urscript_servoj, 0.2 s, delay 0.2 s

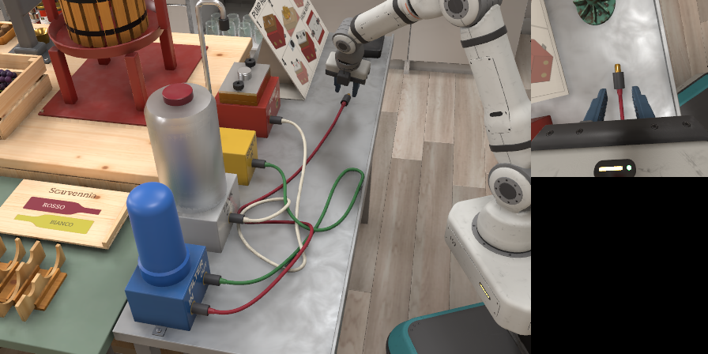R joints 62 24 104 -24 39 81, 278 -531 903, -10 -35 -93, -81 57 -12, 39. Torso joints 386. Base. Camera 773 873 1846, -13 -75 -65, -97 22 -6
servoj([1.0812, 0.4173, 1.8109, -0.4167, 0.6835, 1.4187])
rq_move(166)
set_torso([0.386])
set_base([0.000, 0.000, 0.0000])

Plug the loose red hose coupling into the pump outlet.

servoj([1.0775, 0.4248, 1.8103, -0.4394, 0.6795, 1.4438])
set_base([0.000, 0.000, 0.0001])
